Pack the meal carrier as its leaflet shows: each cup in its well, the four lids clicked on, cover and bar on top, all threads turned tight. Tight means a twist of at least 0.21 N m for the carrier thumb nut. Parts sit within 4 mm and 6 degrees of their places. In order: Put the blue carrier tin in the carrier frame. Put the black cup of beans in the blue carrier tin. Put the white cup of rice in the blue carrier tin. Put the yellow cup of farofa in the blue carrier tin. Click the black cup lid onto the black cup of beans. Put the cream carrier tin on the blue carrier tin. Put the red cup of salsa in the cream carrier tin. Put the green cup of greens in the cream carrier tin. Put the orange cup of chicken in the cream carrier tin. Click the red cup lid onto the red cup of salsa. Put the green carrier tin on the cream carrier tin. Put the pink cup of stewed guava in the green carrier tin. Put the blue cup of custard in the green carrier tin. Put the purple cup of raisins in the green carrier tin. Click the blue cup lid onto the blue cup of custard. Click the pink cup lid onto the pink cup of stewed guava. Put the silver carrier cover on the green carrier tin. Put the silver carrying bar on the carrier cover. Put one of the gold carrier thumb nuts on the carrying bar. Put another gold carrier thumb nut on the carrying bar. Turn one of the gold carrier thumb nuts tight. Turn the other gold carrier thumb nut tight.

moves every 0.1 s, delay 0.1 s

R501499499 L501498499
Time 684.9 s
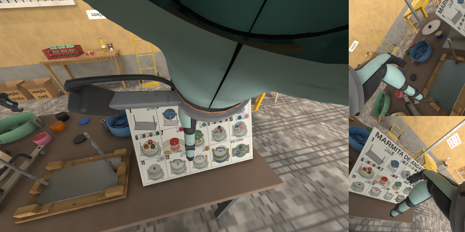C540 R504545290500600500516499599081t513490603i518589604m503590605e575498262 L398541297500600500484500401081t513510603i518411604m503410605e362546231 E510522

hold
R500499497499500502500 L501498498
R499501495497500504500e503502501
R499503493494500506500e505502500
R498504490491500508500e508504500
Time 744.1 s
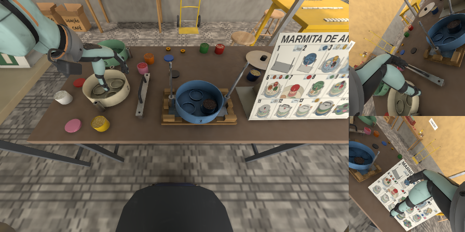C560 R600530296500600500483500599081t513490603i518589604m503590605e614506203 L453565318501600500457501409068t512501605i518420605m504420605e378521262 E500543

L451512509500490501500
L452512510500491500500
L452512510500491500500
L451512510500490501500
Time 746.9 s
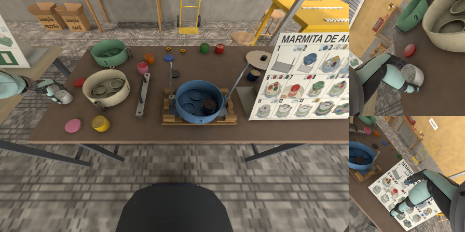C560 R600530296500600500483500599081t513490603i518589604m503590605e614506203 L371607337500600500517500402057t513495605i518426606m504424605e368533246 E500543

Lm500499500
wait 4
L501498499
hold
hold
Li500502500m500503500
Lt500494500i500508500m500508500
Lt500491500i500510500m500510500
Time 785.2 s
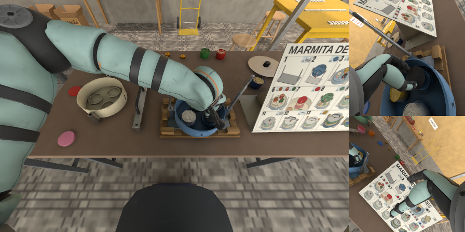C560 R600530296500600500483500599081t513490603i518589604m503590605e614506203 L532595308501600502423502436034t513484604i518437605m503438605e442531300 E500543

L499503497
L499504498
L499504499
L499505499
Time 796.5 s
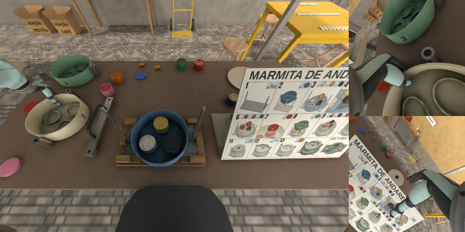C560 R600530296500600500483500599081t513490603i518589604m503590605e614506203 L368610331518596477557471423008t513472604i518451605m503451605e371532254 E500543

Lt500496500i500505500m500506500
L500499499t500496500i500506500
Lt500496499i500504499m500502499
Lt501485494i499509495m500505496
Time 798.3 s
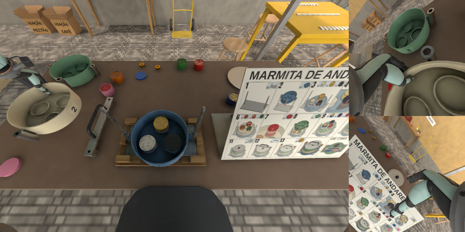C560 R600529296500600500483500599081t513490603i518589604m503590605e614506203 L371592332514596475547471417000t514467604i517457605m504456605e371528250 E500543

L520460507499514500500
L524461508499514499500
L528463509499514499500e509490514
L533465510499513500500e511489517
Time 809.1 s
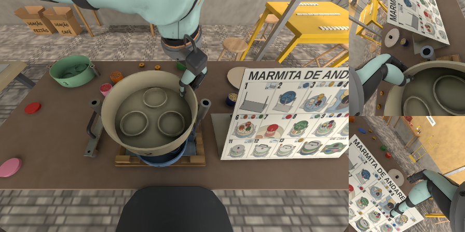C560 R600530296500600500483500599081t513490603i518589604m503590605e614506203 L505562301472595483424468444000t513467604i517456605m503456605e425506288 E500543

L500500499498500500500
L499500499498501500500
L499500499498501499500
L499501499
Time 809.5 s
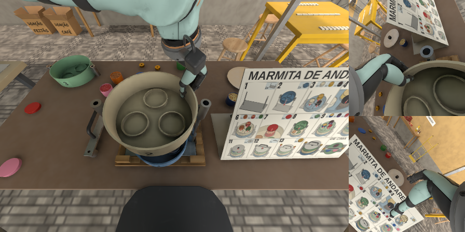C560 R600530296500600500483500599081t513490603i518589604m503590605e614506203 L505563301473595481423467445000t513467604i517456605m503456605e425507289 E500543

L499503499499500500500
L500506498
L500508498
L499508499
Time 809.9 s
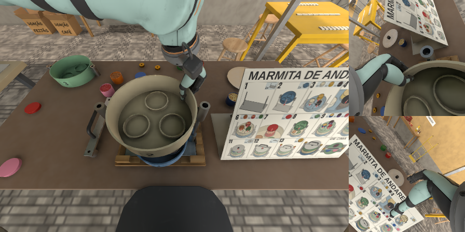C560 R600530296500600500483500599081t513490603i518589604m503590605e614506203 L505566301474595480423468446000t513467604i517456605m503456605e425509290 E500543

L499506499
L499504499
L499501499499501500500
hold
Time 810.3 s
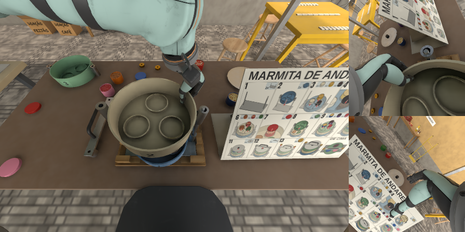C560 R600530296500600500483500599081t513490603i518589604m503590605e614506203 L505569301474594480423467446000t513467604i517456605m503456604e425510291 E500543

hold
L500496499
L500494499
L500491499
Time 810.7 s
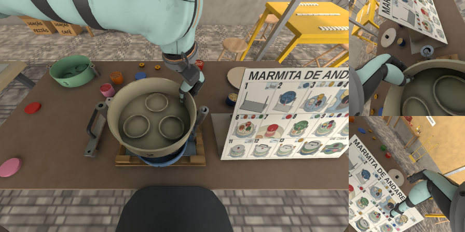C560 R600530296500600500483500599081t513490603i518589604m503590605e614506203 L505569301474594480422467446000t513467604i517456605m503456604e425511291 E500543

L499488499
L499487499
L499487498
L499490499
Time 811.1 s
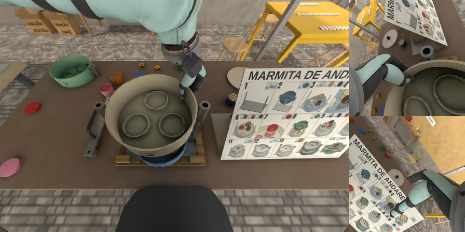C560 R600530296500600500483500599081t513490603i518589604m503590605e614506203 L505564301474595480422467446000t513467604i517456605m503456605e424509290 E500543

L499493499
hold
L499497499
Lt502474486i499517492m501509496
hold
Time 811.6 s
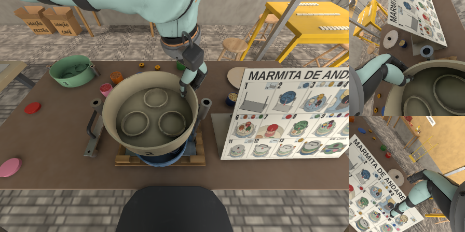C560 R600530296500600500483500599081t513490603i518589604m503590605e614506203 L505563301474595480422467446000t513467604i517456605m503456605e424508289 E500543

hold
L499499499e501498499
L498500499i498516492
L498500499
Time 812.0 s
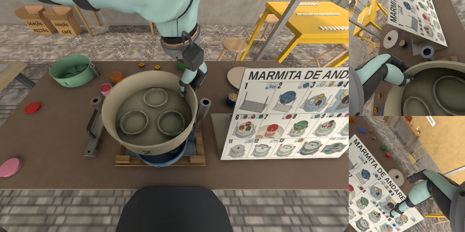C560 R600530296500600500483500599081t513490603i518589604m503590605e614506203 L505563301474595480422468446000t513467604i518457605m502456605e424507289 E500543

L498502498499501500500
L498505498
L499506499
L499507499
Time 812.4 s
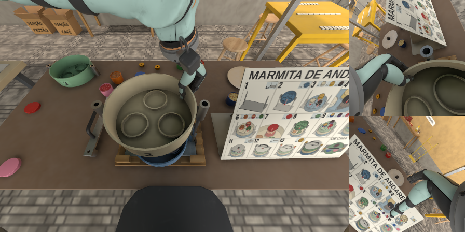C560 R600530296500600500483500599081t513490603i518589604m503590605e614506203 L505564301475595480421468447000t513467604i517456605m502456605e424508289 E500543

L499508499
L499506499
L499503499
hold
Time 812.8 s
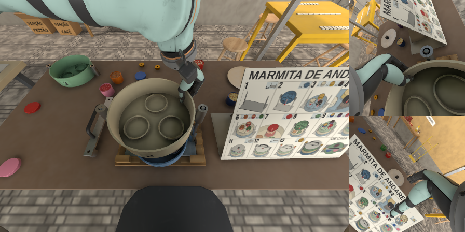C560 R600530296500600500483500599081t513490603i518589604m503590605e614506203 L505568301475595480421468447000t513467604i517456605m502456605e424510290 E500543

hold
hold
L499501498
L500505499
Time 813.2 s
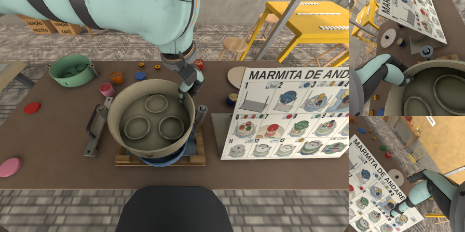C560 R600530296500600500483500599081t513490603i518589604m503590605e614506203 L505569301475595480421468447000t513467604i517456605m502456605e424510290 E500543

L500512499
L500518499
L500521499500500500500
L500523499
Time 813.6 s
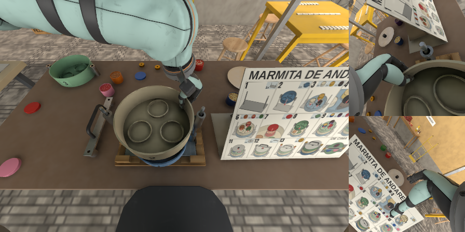C560 R600530296500600500483500599081t513490603i518589604m503590605e614506203 L505576301474595480422468447000t513467604i517456605m502456605e425513292 E500543

L501524499
L502523499
L501517500500500500500
L500512499
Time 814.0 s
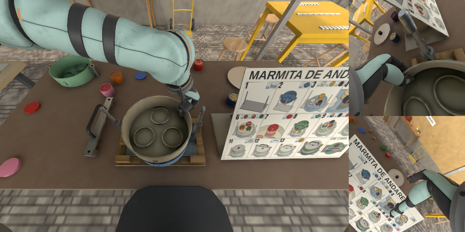C560 R600530296500600500483500599081t513490603i518589604m503590605e614506203 L506587301475595480421468447000t512467604i517457605m502457605e426519295 E500543

L500508499
L500505499
hold
L501499499
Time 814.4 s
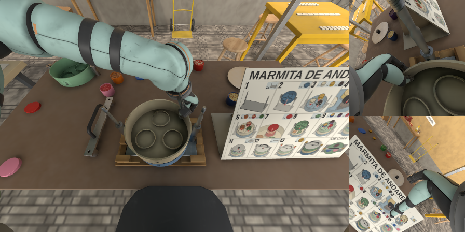C560 R600530296500600500483500599081t513490603i518589604m503590605e614506203 L506591301475595480421468447000t512467604i517457605m502457605e426522296 E500543

hold
hold
L499498499500500500500t500479490i499512494m501507496
Lt500493497i500504498m501502499
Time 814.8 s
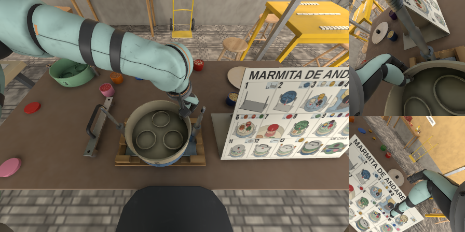C560 R600530296500600500483500599081t513490603i518589604m503590605e614506203 L506591301475595480421469447000t512467604i517457605m502457605e426522296 E500543

Lt500501500i501500500m500499500
Lt501501500i502499500m500499500
Lt500502500i501498500m500498500
Lt500502500i500498500m500498500
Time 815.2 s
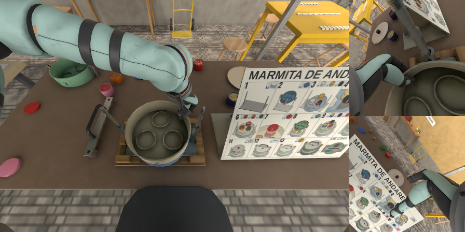C560 R600530296500600500483500599081t513490603i518589604m503590605e614506203 L506591301475595480421468447002t512470604i517455605m502455605e426522296 E500543

Lt500505500i500493500m500493500
Lt500511500i500488500m500488500
Lt500515500i500484500m501483500
Lt500518500i500482500m501482500
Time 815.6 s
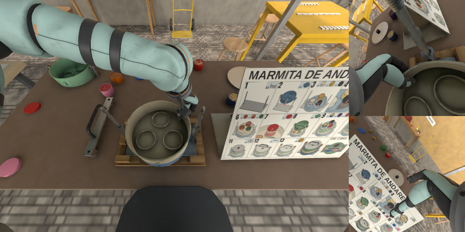C560 R600530296500600500483500599081t513490603i518589604m503590605e614506203 L506591301475595480421468447018t512477604i517446605m502446605e426522296 E500543

Lt500519500i500482500m501484500
Lt500518500i500483500m500483500
Lt501511500m500488500
hold
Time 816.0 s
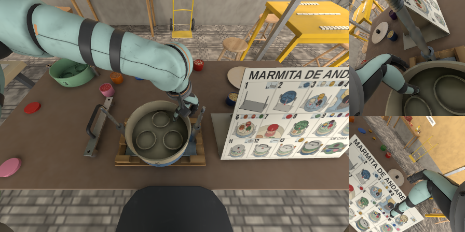C560 R600530296500600500483500599081t513490603i518589604m503590605e614506203 L506591301475595480421468447061t512498604i517424605m503425605e426522296 E500543

hold
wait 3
L500498499
hold
L499497499
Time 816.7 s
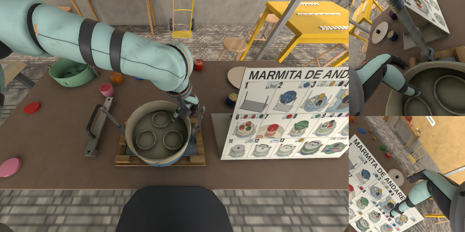C560 R600530296500600500483500599081t513490603i518589604m503590605e614506203 L506591301475595480421468447068t513501604i517421605m503421605e426522296 E500543

L499492499
L499485499
L499473499
L499461499
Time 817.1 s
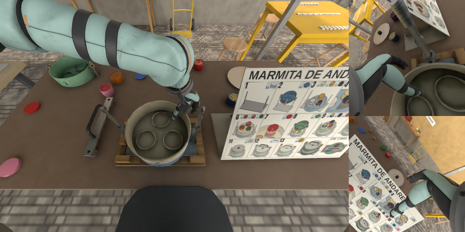C560 R600530296500600500483500599081t513490603i518589604m503590605e614506203 L506586301475595480421468447068t513501604i517421605m503421605e426520295 E500543

L499452499
L499448499
L499447499
L499447499
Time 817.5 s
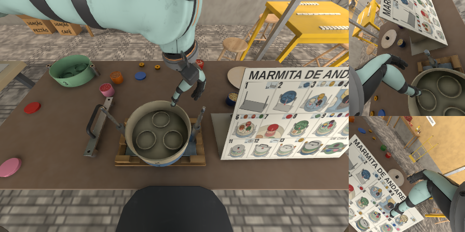C560 R600530296500600500483500599081t513490603i518589604m503590605e614506203 L506566301475595480421468447068t513501604i517421605m503421605e424510291 E500543

L499448499
L499448499
L499451499
L499456499
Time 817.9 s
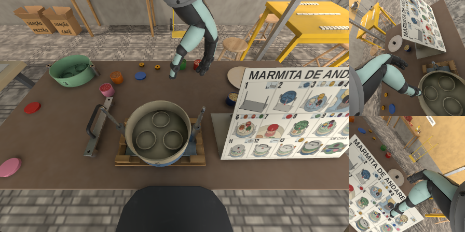C560 R600530296500600500483500599081t513490603i518589604m503590605e614506203 L506543301475595480421468447068t513501604i517421605m503421605e425501285 E500543

L499468499
L499481499
L499491499
hold
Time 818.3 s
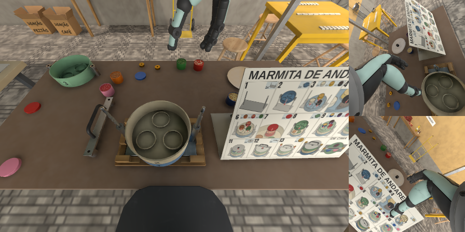C560 R600530296500600500483500599081t513490603i518589604m503590605e614506203 L506531302475595480421468447068t513501604i517421605m503421605e427496281 E500543

hold
B500499500
B501493500
B504483500
B506471500
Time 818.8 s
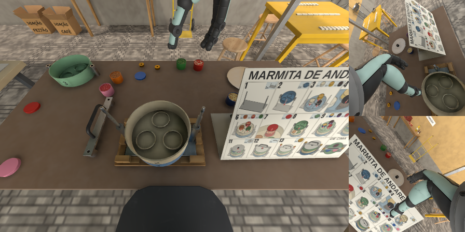C560 R600529296501600500483500599081t513490603i518589604m503590605e615506203 L506531301475595480421469447068t513501604i517421605m503421605e428496281 E500543

B508459500
B510450499
L504498499 B512444499
B513440500
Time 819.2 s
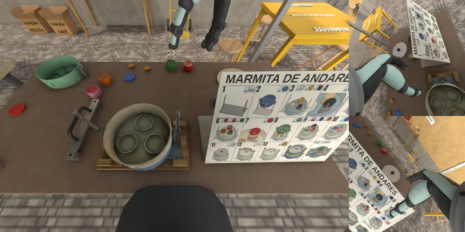C560 R601530296500600500483500599081t513490603i518589604m503590605e615506204 L506531302475595480421468447068t513501604i517421605m503421605e428496281 E500543

B512439500
B512440499
B512444499
B510451500
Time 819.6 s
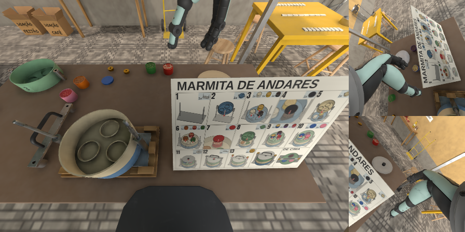C560 R600530296500600500483500599081t513490603i518589604m503590605e614506203 L506531301475595480421468447068t513501604i517421605m503421605e427496281 E500543

B508460500
B506471500
B503483500
hold
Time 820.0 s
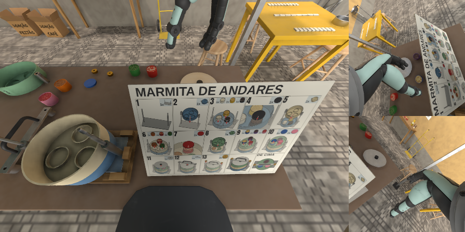C560 R599530296500600500483500599081t513490603i518589604m503590605e612506203 L505531301475595480421468447068t513501604i517421605m503421605e425495280 E500543

hold
hold
L501499499
hold
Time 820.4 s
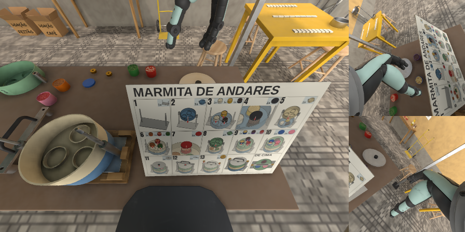C560 R600529296501600500483500599081t513490603i518589604m503590605e614506203 L505531301476595480421469447068t513501604i517421605m503421605e427496281 E500543

hold
hold
hold
hold
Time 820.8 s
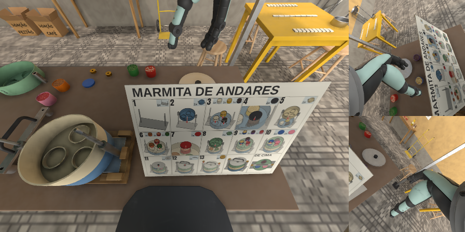C560 R600530296500600500483500599081t513490603i518589604m503590605e613506203 L506531301475595480421468447068t513501604i517421605m503421605e427495281 E500543

hold
L498494501500499500500
L496490506501497499500
L490496517502494498500
